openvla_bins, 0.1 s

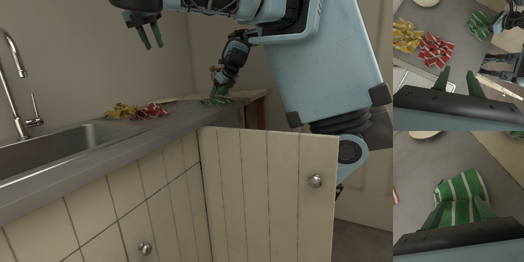R 106 -182 1021, -33 63 70, 76 -27 60, 72. L -148 -302 716, 27 70 66, 93 -1 -38, 40. Base. Camera 1064, -12 -96 -26

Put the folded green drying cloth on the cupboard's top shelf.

127 131 130 128 128 128 168 128 128 128 128 128 128 92 128 128 128
